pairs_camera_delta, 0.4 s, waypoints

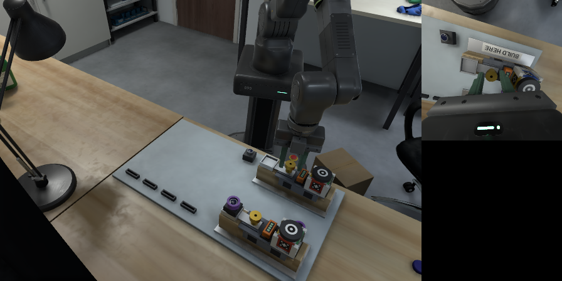R 208 61 797, -2 75 67, 97 18 -17, 35. Base. Camera 1425, 2 -75 -66

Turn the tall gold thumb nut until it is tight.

position x=-1 y=-1 z=+0 rotation rx=-0.1 ry=-6.5 rz=-6.0 grip=-3 | base forward=+0 left=+0 turn_left=+0.0
